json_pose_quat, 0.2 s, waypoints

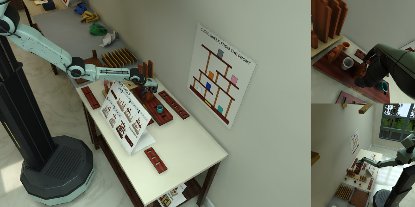R 668 393 876, 1 0 -100, 64 77 0, 47, tips 19 11 149, 20 102 150, 8 54 82, -14 49 73. Base. Camera 1058 -843 2111, -18 67 -72, 95 30 4
{"arm": {"position": [0.668, 0.393, 0.876], "rotation": [0.002, 0.340, 0.941, 0.001], "gripper": 0.047, "thumb": [0.019, 0.011, 0.149], "index": [0.020, 0.102, 0.150], "middle": [0.008, 0.054, 0.082], "ring": [-0.014, 0.049, 0.073]}, "base": [0.000, 0.000, 0.000]}

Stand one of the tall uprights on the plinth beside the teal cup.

{"arm": {"position": [0.668, 0.393, 0.877], "gripper": 0.052, "thumb": [0.020, 0.008, 0.149], "index": [0.020, 0.105, 0.150], "middle": [0.008, 0.053, 0.088], "ring": [-0.014, 0.049, 0.078]}}
